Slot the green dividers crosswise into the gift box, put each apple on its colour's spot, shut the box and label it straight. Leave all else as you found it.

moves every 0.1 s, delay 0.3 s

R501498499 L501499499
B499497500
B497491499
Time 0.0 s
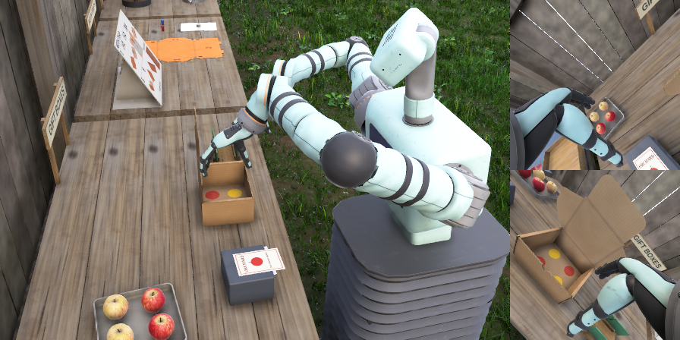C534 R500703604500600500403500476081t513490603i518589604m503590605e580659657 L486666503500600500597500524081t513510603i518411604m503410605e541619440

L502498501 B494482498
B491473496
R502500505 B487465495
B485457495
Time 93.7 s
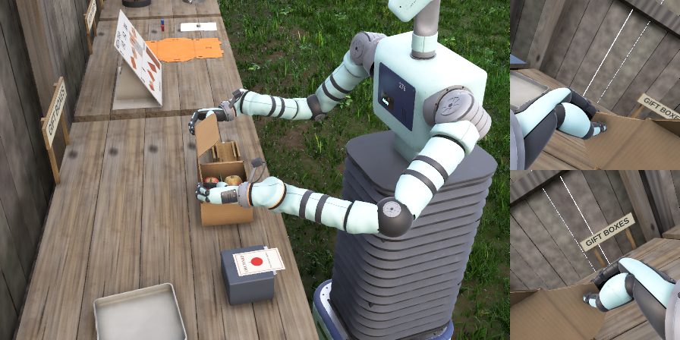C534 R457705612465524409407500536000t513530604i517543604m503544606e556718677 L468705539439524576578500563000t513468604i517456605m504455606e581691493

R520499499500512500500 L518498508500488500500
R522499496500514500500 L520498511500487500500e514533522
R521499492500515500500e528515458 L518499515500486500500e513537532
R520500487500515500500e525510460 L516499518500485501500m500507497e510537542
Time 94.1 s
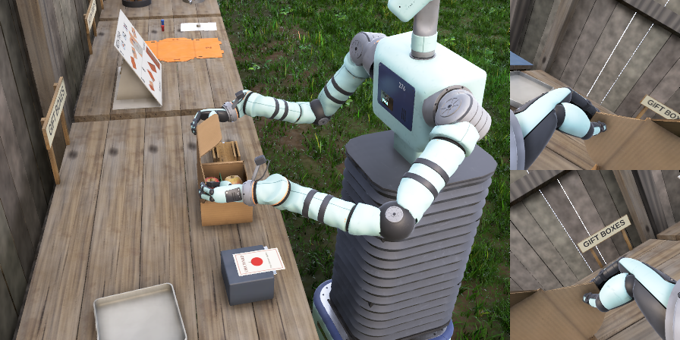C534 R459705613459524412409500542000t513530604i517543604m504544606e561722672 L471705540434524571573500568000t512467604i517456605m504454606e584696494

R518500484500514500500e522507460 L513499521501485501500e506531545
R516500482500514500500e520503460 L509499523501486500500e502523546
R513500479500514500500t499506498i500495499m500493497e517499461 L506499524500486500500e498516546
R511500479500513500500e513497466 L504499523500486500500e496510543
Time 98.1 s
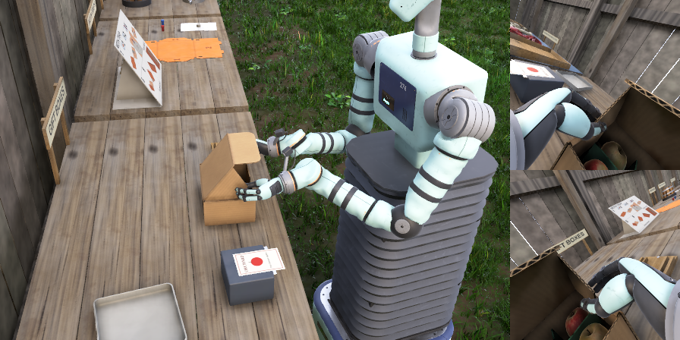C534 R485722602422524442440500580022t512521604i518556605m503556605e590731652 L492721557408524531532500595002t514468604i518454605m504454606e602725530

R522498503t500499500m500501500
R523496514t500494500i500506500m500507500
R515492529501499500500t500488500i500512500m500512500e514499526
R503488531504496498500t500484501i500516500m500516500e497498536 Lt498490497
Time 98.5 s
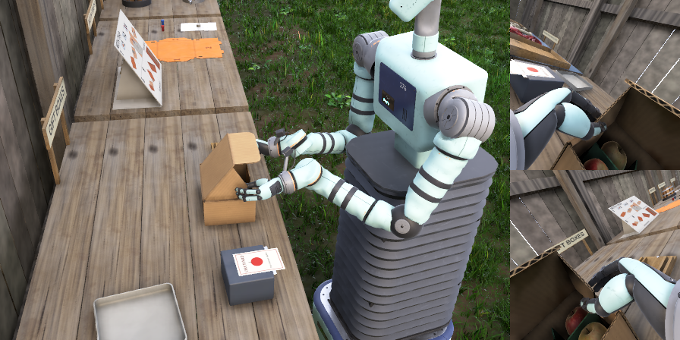C534 R487722602422524442440500580022t513522604i518557606m504556605e591731652 L492721557408524531532500595002t514468604i518454605m504454606e602725530

R492483523508491496500t500482500i500518500m500518500e477496540
R487478516510488495500t500482500i500517500m500517500e465493538
R485474512511488495500e460489534
R484473511512487495500t500493500
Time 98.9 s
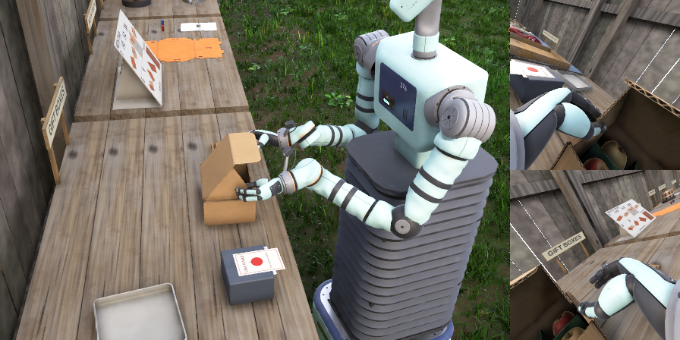C534 R493719612424527441438499579042t513512604i518567606m504567605e597731662 L492721557408524531532500595001t513468604i518454605m504454606e602725530

R484473511512487495500 L501500501
R486474508512487495500
R488476504512487494500
R491477500511487494500 Lt501490497
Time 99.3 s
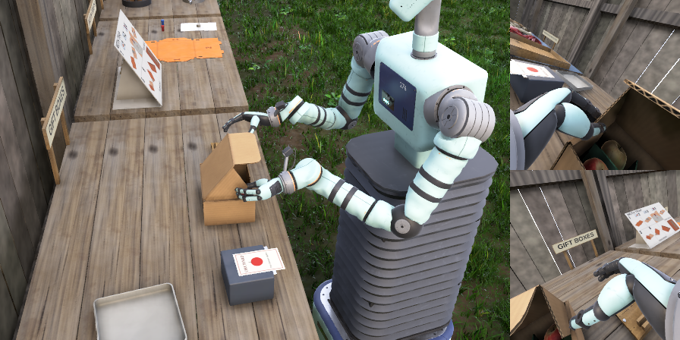C534 R487709618439543434424492565076t513495604i518584606m504583605e580726678 L492721557408524531532500595001t512468604i518454605m504455606e602725530

R493480495511487494500e463474514
R495482490512487494500e463474509
R497484486512487495500e466475502
R500487480511487495500e467477495
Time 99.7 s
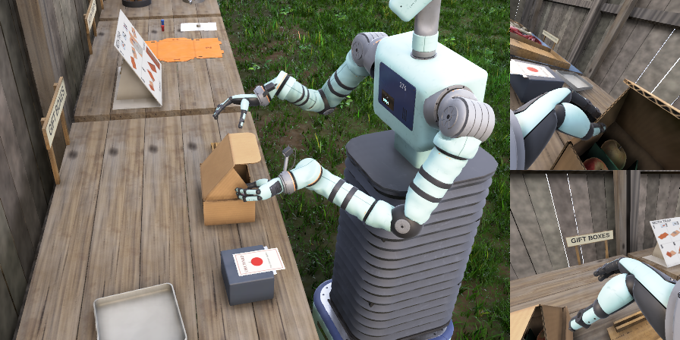C534 R481700621457560432412488546077t513495605i518584606m504584605e562716687 L492721557408524531532500595001t512468604i518454605m504455606e602725530

R503489475511487494500
R505491471512488494500
R507492466512488495500
R509494463511487495500
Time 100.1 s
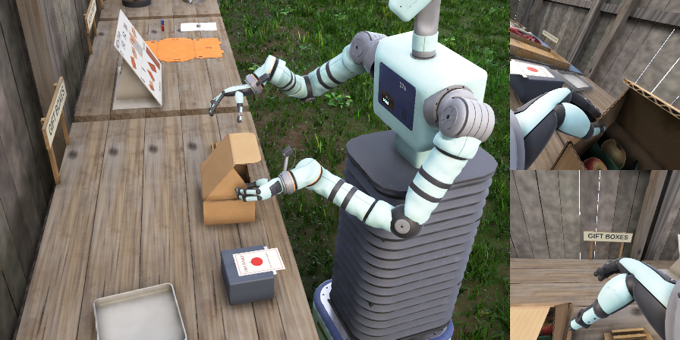C534 R480694615475574438404490526077t513495605i518584606m504584605e547705689 L492721557408525531532500595001t512468604i518454605m504454606e602725530

R509495462511487494500
R509495462511487494500
R509496463511487495500
R509503470509490496500
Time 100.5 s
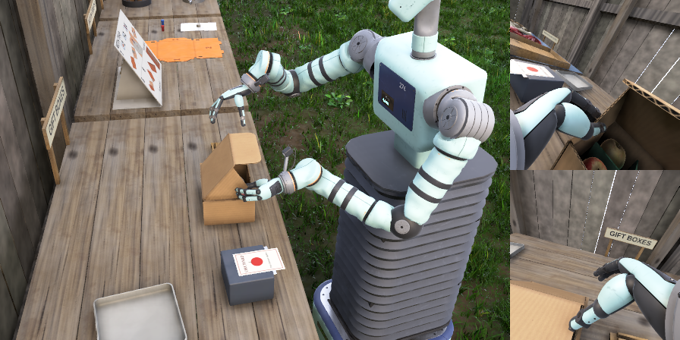C534 R483692600493586450400495505077t513495605i518584606m504584605e533696679 L492721557408525531532500595001t512468604i518454605m504455606e602725530

R506513481505494497500
R503516491502497498500
R501514497501499497500
R500511500501500496500
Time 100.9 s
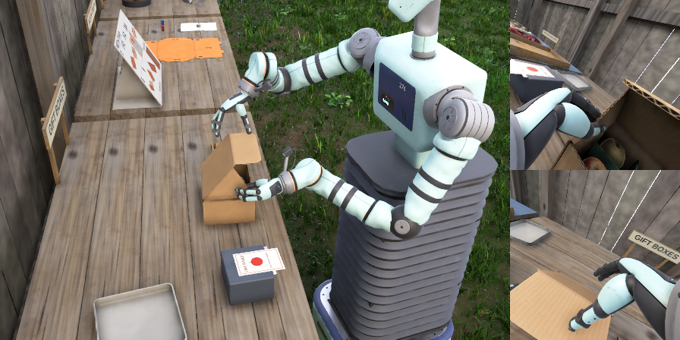C534 R487693584509594466401504486077t513495605i518584606m504584605e524689665 L492721557408525531532500595001t512468604i517454605m504455606e602725530

R500511500500500496500 Lt502490497
R500511500500500496500
R500511500501500496500
R500508500t500501500
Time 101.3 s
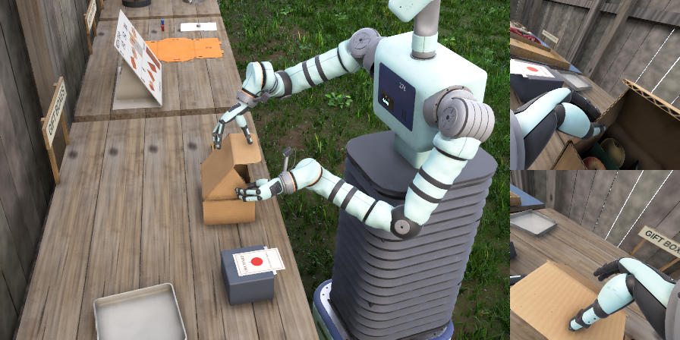C534 R487699583514594468402509485077t513495605i518584606m504584605e525691664 L492721558408525531532500595001t512468604i517454605m504455606e602725530

R501503500500500499500 Lt501493498i500504499m500505498
Re502504497
hold
Li500505498
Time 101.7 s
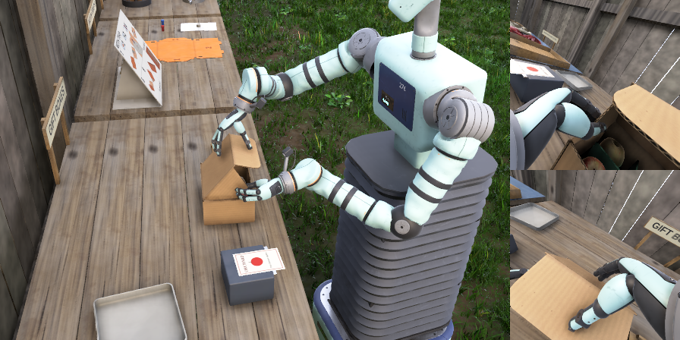C534 R487704583519593469402515485077t513494605i518584606m504584605e525693664 L492721557408525531532500595002t513468604i518454605m504455606e602725530

hold
Rt499501500
R501499500500500501500 Lt501495498i499503499m500503498
R502500500500501503500t500505501i500498500m500498500 L501499501t500498500i500501500m500501500
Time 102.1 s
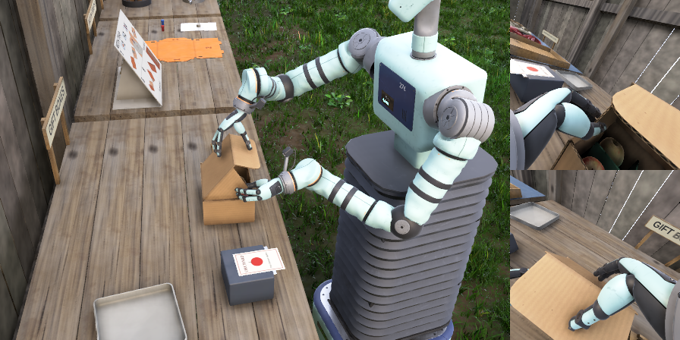C534 R487704583520593469402515485077t513495605i518584606m504584605e526693663 L492721557408525532533500595002t513468604i518454605m503455606e602725530

R504500500499502504500t500510502i500495501m500497500 Lt500501500i500499500m500499500
R504501500499502505500t500513502i500494501m500496500 Lt500501500i500499500m500498500
R503502500499501504500t500501499i500499499 L504499502t500502500i500498500m500498500
R503501500500501504500t500496499i500496499m500495500 L515498503t500502500i500498500m500498500
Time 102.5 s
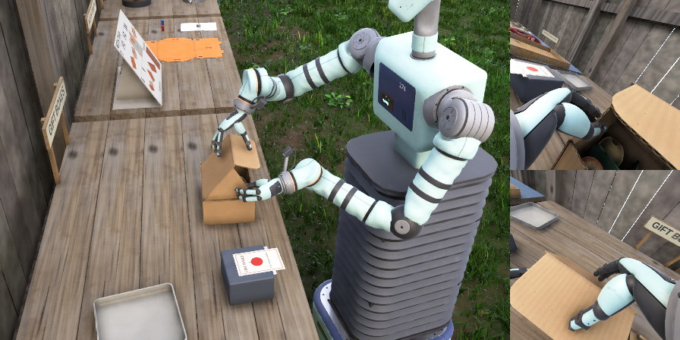C534 R487704583517593468402513486074t513496605i518583606m504583605e527694664 L492722558408525532533500595003t513469605i518453606m503454606e602725530

R504502500500501505500t500495499i500502499m500499500 L525497500t500506500i500494499m500492499
R505503500499501507500t500505501i500500501m500499500 L528497485t500508500i500491499m500488499e524505486
R506505500499501510500m500501500 L525496472499499500500t500501500i500498500m500497499e524502477
R505506499499500512500t500508501i500497500m500497500 L519496472493499498500t500501500i500499500m500500499e519501483
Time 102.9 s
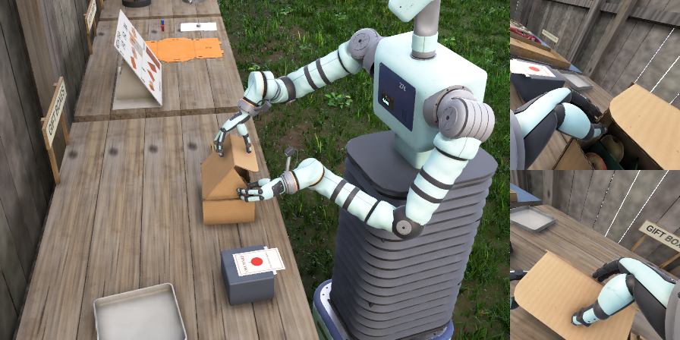C534 R488705583511594467401507487067t513499605i518578606m504580605e528696664 L495722558409525532533500594008t512471605i518450606m503451607e605726530

R504507499498500513500t500504500m500495500 L514496477487499496500t500499500m500503500e515501491
R503508501498500514500t500502500 L512496480484499496500m500501500
R503507501498500514500 L513496481483498495500
R502506500498500514500t500504500i500499500m500497500 L514496481483498495500
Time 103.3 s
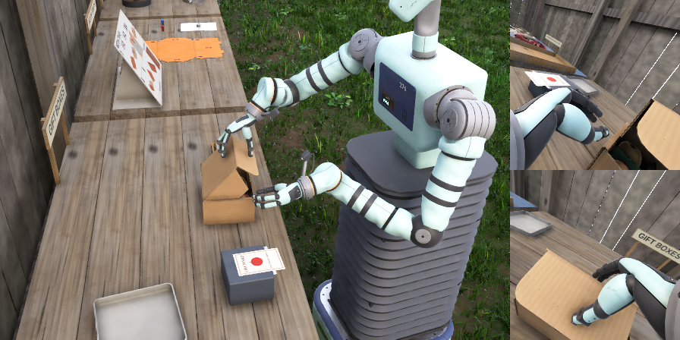C534 R489708583495594465401490488064t513502606i518577606m504579605e533701668 L506720548409529529533506594017t512475605i518446605m503445605e617728522

R501506500499500514500 L513496482484499495500
R501506500499500514500t500505500 L511496484486499496500e505495483
R501506500498500514500i500498500m500498500 L510497487488499496500e504495485
R501506499498500513500t499504500 L507498490491499497500
